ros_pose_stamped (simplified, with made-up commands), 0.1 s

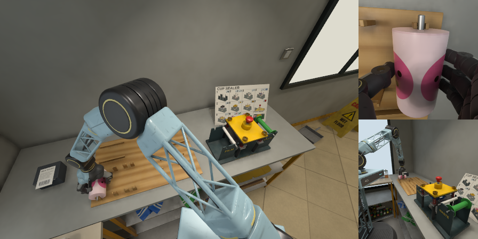R 264 712 60, -6 11 -99, -44 89 12, 74, tips 0 -50 176, 30 48 178, 0 48 178, -30 48 178. Base. Head 10 46. Camera 20 217 897, 69 12 -72, 17 -99 0
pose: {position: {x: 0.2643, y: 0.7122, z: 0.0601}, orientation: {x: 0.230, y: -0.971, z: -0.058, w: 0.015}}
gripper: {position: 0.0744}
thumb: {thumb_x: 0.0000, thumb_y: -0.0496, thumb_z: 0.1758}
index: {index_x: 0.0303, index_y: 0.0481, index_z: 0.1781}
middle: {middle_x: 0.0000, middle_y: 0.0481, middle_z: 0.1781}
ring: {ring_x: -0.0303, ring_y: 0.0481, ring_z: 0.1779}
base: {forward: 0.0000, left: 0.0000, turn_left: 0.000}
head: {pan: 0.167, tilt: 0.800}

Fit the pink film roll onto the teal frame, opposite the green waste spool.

pose: {position: {x: 0.2644, y: 0.7127, z: 0.0747}, orientation: {x: 0.230, y: -0.971, z: -0.058, w: 0.015}}
gripper: {position: 0.0594}
thumb: {thumb_x: 0.0000, thumb_y: -0.0349, thumb_z: 0.1739}
index: {index_x: 0.0303, index_y: 0.0393, index_z: 0.1773}
middle: {middle_x: 0.0000, middle_y: 0.0393, middle_z: 0.1773}
ring: {ring_x: -0.0303, ring_y: 0.0394, ring_z: 0.1772}
